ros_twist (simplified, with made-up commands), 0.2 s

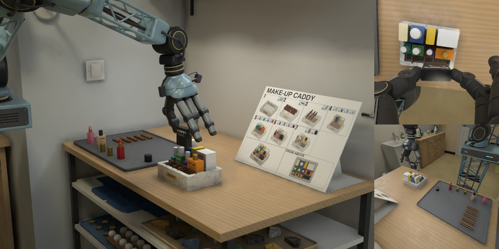R 580 -365 185, 17 1 -99, 17 -99 2, 48, tips 0 -38 175, 30 99 175, 0 33 178, -30 102 174. Camera -156 -1680 544, 48 85 -22, 87 -50 -1

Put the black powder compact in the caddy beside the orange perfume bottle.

twist: {linear: {x: -0.006, y: -0.095, z: -0.139}, angular: {x: -0.01, y: -0.02, z: -0.34}}
gripper: {position: 0.033}
thumb: {thumb_x: 0.000, thumb_y: 0.000, thumb_z: 0.000}
index: {index_x: 0.000, index_y: 0.000, index_z: 0.000}
middle: {middle_x: 0.000, middle_y: 0.000, middle_z: 0.000}
ring: {ring_x: 0.000, ring_y: 0.000, ring_z: 0.000}
